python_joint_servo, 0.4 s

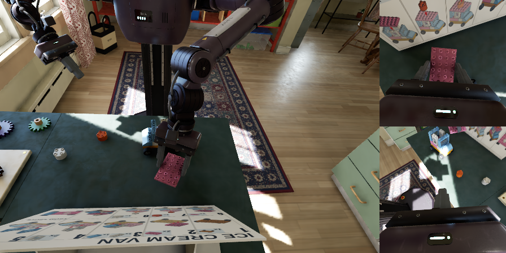R joints 108 118 -104 144 -59 20 -118, 331 -240 157, 35 62 -71, 87 -50 0, 0. L joints 103 20 -118 77 -53 5 -52, 637 78 70, 32 -13 -94, -39 -92 0, 63. Torso joints 623. Base. Camera 942 61 553, -69 12 -72, 6 99 10
right.servo_j([1.882, 2.067, -1.820, 2.511, -1.022, 0.350, -2.051])
right.gripper.move(0.000)
left.servo_j([1.798, 0.347, -2.064, 1.344, -0.922, 0.086, -0.913])
left.gripper.move(0.063)
torso.move(0.623)
base.move(0.000, 0.000, 0.000)

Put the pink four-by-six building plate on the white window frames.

left.servo_j([1.907, 0.448, -2.061, 1.501, -0.922, 0.189, -1.142])
left.gripper.move(0.053)
